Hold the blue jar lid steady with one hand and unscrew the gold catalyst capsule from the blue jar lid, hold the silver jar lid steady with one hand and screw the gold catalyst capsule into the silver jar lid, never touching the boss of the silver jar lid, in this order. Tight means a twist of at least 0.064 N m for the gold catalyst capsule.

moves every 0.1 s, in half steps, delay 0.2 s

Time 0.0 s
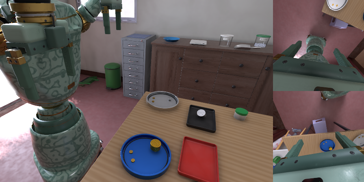C529 R453541329499600500526500597110e386500305 L474525424500600500474500404110e477472497

hold
R500504500 L500504500
R500516500e506526496 L500516500e503510499
R502532501e511550491 L502532501e509528499
R503548499501500503500e514566490 L504546499499500502500e518546498
R503554499e512570489 L504554499e527556496
R500552500e510566489 L500552500e529558495
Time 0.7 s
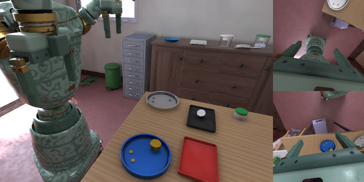C529 R453546329499600500526500597110e387505304 L475530424500600500474500404110e478475496

R499544502e509558492 L498544499e527554495
R499540502e509554492 L497540501e525554494
R499542502e509560492 L499544502502500501500e532562492
R500540500e509558492 L500540500e535564491
R498536499e506550494 L498534499500500500500e530556493
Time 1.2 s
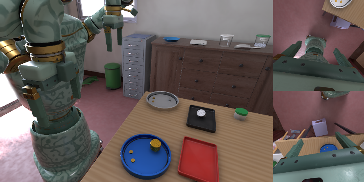C529 R453558329498600501526500597110e390522301 L475542423500600500474500404110e485490496

R496536501e504542495 L500536500e525550496
R497532501e499532497 L507540498499500502500e522546497
R497530501e498528499 L511544498501500504500e523548495
R499524502e503532499 L510536497501500504500e519544494
R499514502498500499500 L504518499
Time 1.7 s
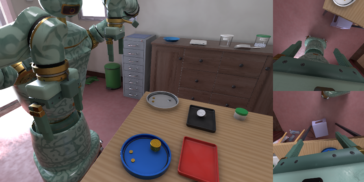C529 R453569328498600501526500597110e391535300 L476554423499600500474500404110e493504494

hold
hold
hold
R501502498502500501500 L503504499
R502500501502502501460 L501502496500500500460
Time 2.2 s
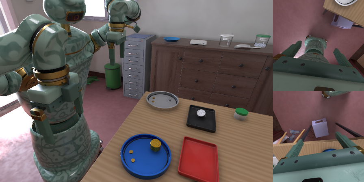C529 R453571329499600500526501597110e392539299 L477557423497600500474499404110e495510494

R513494500500510500460 L503500480496506499460
R530490500498522499463e527484501 L507500456488516498460
R556484498499540497500e547476504 L517502419480528495460
R575480498501556498500e561472506 L523502390473536493460
R585480500501562498500e570468511 L525504373470540490462
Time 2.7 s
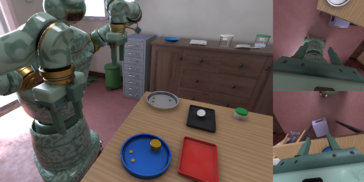C529 R456570329499600500534500594055e394537300 L478558418498600497469496405068e496512490

R587480498501564498500 L525506371467542484500
R587482498501566498500 L526508369468542483500
R589484499499566497500 L526510369467542480500
R589490499499564497500 L527516372467540478500
R589494499499564496500 L525518373468540476500
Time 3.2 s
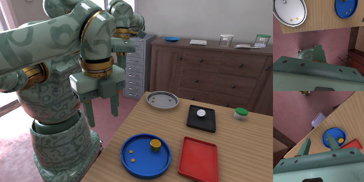C529 R478565328499600501578500562055e412527304 L485559386502596472436479426000e500526470

R588504496499564496500 L524526375469538472500
R588514496499566497500 L524532375468538470500
R579532498499566497500 L523546383468536470500
R570546499499566497500 L521558391469534468500
R549554498499556496500 L516564417473530467500
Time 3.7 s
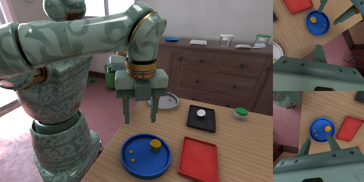C529 R501566327499600501600501509055e431521313 L491565353505584447411480460000e495544450

R528554497499546496500 L510564446478524471500
R511540499499534497500 L505552472484516480500
R504528501499522497500 L502538488487510487500
R500512500499510497500 L501518498492504493500
R498504499500504500500
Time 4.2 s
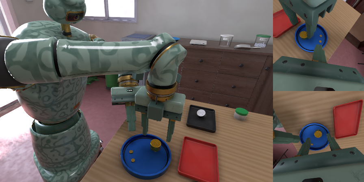C529 R513579327500600500593500462055e441524318 L495580334508570429401497486000e490562443

hold
hold
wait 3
R497496501 L497498501
hold
hold
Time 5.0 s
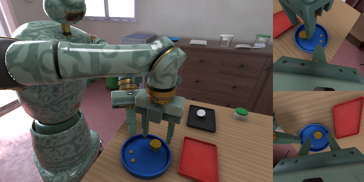C529 R513581327500600500591500458055e441524317 L495583334509567426401500487000e491565445

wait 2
L492506497
L487516494
L489522494
L495520496
L496516499
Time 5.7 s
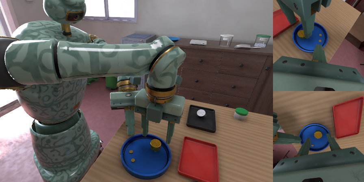C529 R513581327500600500591500458055e441524317 L494584333509567427401500487000e490565444

L497518501
hold
hold
hold
hold
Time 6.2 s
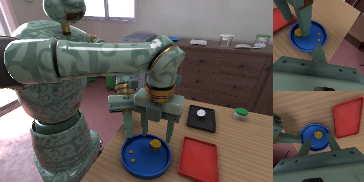C529 R513580327500600500591499458055e441524317 L492586333509566425401500488000e490567445

R500512500500500500497
R502524501500500500493
R502532501
R500534500
R501530498
R501520498
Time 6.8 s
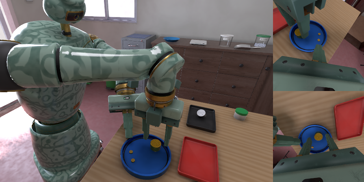C529 R513584328500600500591500458048e441526317 L493586333509566425401500488000e490567445

hold
R500502500501500498497
R500502500501500498497
R500500500500500500471
hold
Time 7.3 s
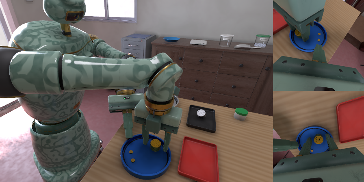C529 R513589328501600500591499458045e441528316 L493586333509566425401500488000e490567445

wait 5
R501500498
R503500499
hold
hold
R503500499500450500500
R503500499500400500500 L503518499
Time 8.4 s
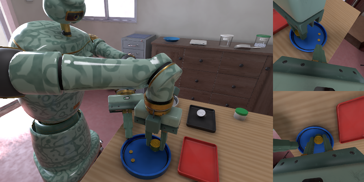C529 R513589328501600500591499458028e441528316 L493586333509566425401500488000e490567445

R503500497499378502500
R503502497499376502500
R503502497498376499500
R501502496498376499500
R501502496497374501500
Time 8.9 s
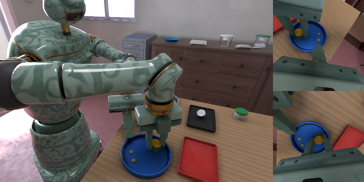C529 R513589328500600501597499524028e442534314 L493586333509566425401500488000e490567444

R503502499497376501500
R503502499498376499500e505522498
R501502496498378499500
R501502496497376501500
R501502498497374501500
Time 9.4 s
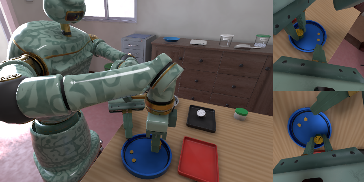C529 R513589328500600501509499600028e442541313 L493586333509566425401500488000e490568444

R501502498498376499500
R501502498498378499500
R501504498498378499500
R501504498498378499500
R501502498498378499500
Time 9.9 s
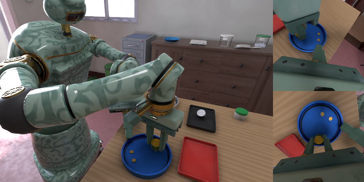C529 R513589328499600501414499551028e444547313 L493586333509566425401500488000e490568444

R500502500498376499500
R500504500498376499500
R500504500500376500500
R500504500499376502500e502522505
R498502499499378502500e499510502
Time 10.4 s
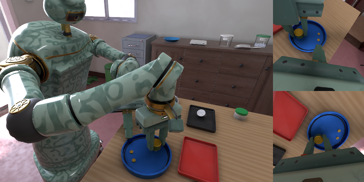C529 R513589327500600499411499454028e446554314 L493586333509566425401500488000e490568444

R498502499500376500500e498504499
R498504499499376502500
R499504497499378502500e500506500
R500504500499384502500
R499504497498428499500
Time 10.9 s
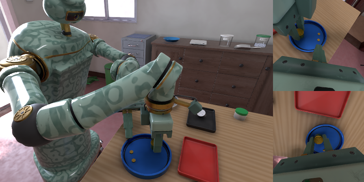C529 R513589328501600500503500400028e446558315 L493586333509566425401500488000e490567445

R501504498500472500500
hold
hold
R501504498498502499512
hold
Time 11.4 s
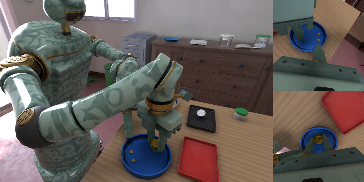C529 R513589328501600500565500424028e447560315 L493586333509566425401500488000e490567444

hold
R500500500
R500500500500508500500
R501500498502548501500
R501500498502592501500
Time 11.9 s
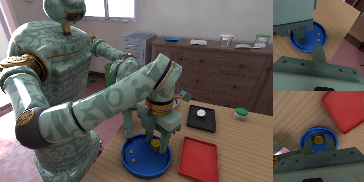C529 R513589327501600499564499423040e446560315 L493586333509566425401500488000e490567444

R501500498500612500500
R500500500500618500500
R501500498501618498500
R501500498501616498500
R501502498501616498500
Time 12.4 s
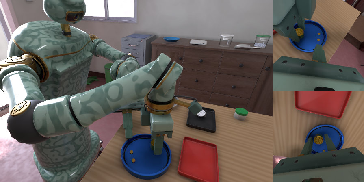C529 R513589328500600499504499400040e445554314 L493586333509566425401500488000e490567444

R500502500502618501500
R500500500502618501500
R501500498500618500500
R501500498501618498500
R501500498501616498500
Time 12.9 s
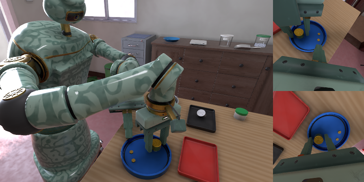C529 R513589328499600499414499448040e444547313 L493586333509566425401500488000e490567444

R500500500502618501500
R500500500502618501500
R500500500501618498500
R501500498501616498500
R501500498502616501500e498472506
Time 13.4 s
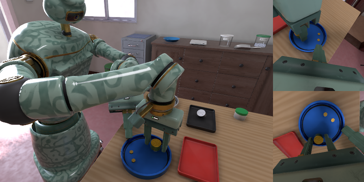C529 R513589328499600500420499560040e443541313 L493586333509566425401500488000e490567444

R501500498502614501500
R500500500501618498500
R500502500501618498500
R503502499503618499500e499472508
R503500499502618501500
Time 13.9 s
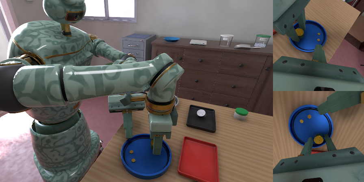C529 R513589328500600500513500599040e442534314 L493586333509566425401500488000e490567444

R501500498502616501500
R500500500501616498500e499488504
R500500500501618498500e498498499
R501502498501610498476
R501502498502570501500
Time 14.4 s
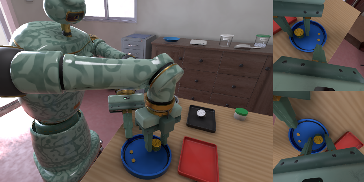C529 R513589328500600501589500546040e442528316 L493586333509566425401500488000e490568444

hold
R500500500500504500500
R500500500500492500500
R500500500500450500500
R500500500500404500500
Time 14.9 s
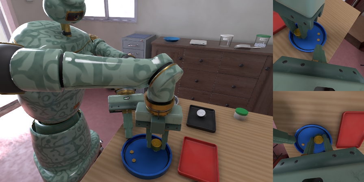C529 R513589327501600500599499484028e442527317 L493586333509566425401500488000e490567444

R500500500499380502500
R500500500499378502500
R500500500499376502500
R498500499499376502500
R498502499499376502500
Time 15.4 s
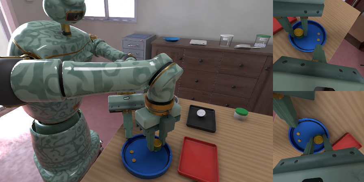C529 R513589328501600501581499559028e441533314 L493586333509566425401500488000e490567445

R498502499499376502500
R498502499497378501500
R498502499497378501500
R498502499497378501500
R498502499497378501500e506518500
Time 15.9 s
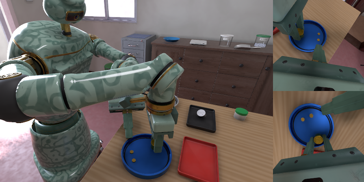C529 R513589328500600501492499600028e442540313 L493586333509566425401500488000e490567444

R499502497497378501500
R499502497497378501500
R501502498499376502500
R500502500499378502500
R500502500498378499500
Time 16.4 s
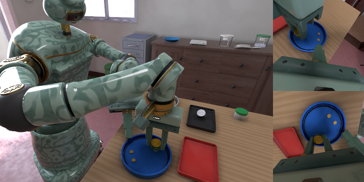C529 R513589327499600500403499526028e444546313 L493586333509566425401500488000e490567444

R500502500498378499500
R500502500500376500500
R502502501500376500500
R502500501500378500500
R502500501500378500500e503518503
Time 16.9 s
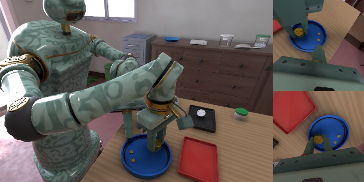C529 R513589327499600499435499424028e445553314 L493586333509566425401500488000e490567444

R500500500500378500500e500508500
R500500500500376500500
R500500500500376500500
R502502501499384502500
R502502501500426500500
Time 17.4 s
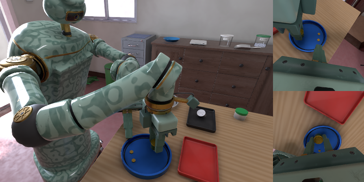C529 R513589327501600499540499408028e446558315 L493586333509566425401500488000e490567444

R500500500500472500500
R500500500
hold
R500500500500502500512
hold
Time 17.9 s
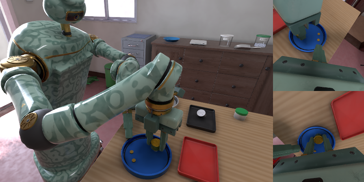C529 R513589327501600499583499444028e447562316 L493586333509566425401500488000e490567444

R501502498500508500500
R501502498502548501500
R500500500502594501500
R501500498500618500500
R501500498500622500500
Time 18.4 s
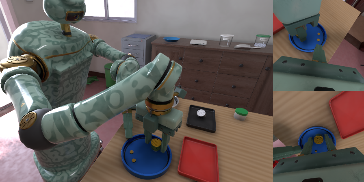C529 R513589328501600500574499433040e447561316 L493586333509566425401500488000e490567444

R501500498501622498500
R501500498501622498500
R501502498501622498500
R500502500503622499500
R500500500502622501500
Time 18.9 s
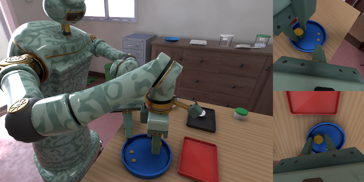C529 R513589327500600499474499403040e445553313 L493586333509566425401500488000e490567444

R500500500500622500500
R502500501500620500500
R501500498501620498500
R501500498503620499500
R500500500503622499500
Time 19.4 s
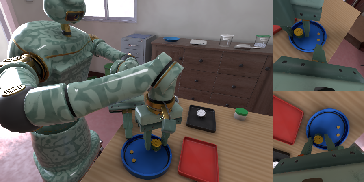C529 R513589328499600499402499480040e444545313 L493586333509566425401500488000e490567444

R500500500500622500500
R500500500500622500500
R501500498503622499500
R501500498503620499500
R501500498502620501500e496468507
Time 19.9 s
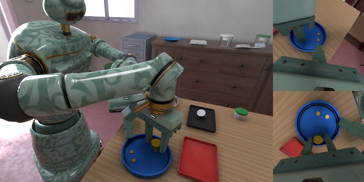C529 R513589328499600500431500572040e443539313 L493586333509566425401500488000e490567444

R502500501500622500500
R502500501500622500500
R500502500503620499500
R501500498503622499500
R501500498501624498500e500480506
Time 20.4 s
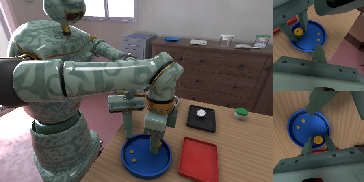C529 R513589328500600500533500594040e442532315 L493586333509566425401500488000e490567444

R502500501500622500500e499492504
R500502500500614500476
R501502498501574498500
hold
hold
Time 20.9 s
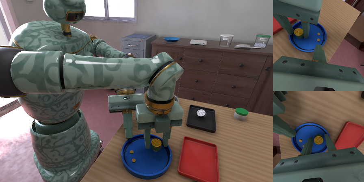C529 R513589328500600500600500503029e442527317 L493586333509566425401500488000e490567444

R501502498502492501500
R501500498500450500500
R501500498500404500500
R501500498500382500500
R502500501499376502500
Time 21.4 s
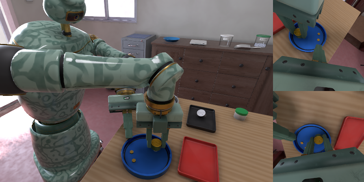C529 R513589328500600500600500505028e442528316 L493586333509566425401500488000e490567444

R502500501500378500500
R503500499500378500500
R501500498499378502500
R500500500499376502500
R502500501497376501500
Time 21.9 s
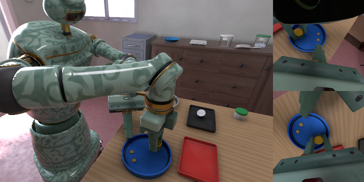C529 R513589328500600501540499591028e442536314 L493586333509566425401500488000e490567444

R502500501497376501500
R500500500499380502500
R501502498499378502500
R500502500499376502500
R500500500498376499500
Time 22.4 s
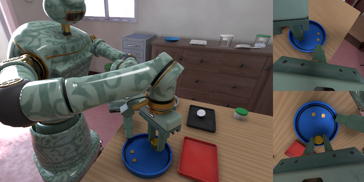C529 R513589328500600501435499576028e443543313 L493586333509566425401500488000e490567444

R500500500498378499500
R498502499499376502500
R498502499499376502500
R497502501499376502500
R497502501499378502500
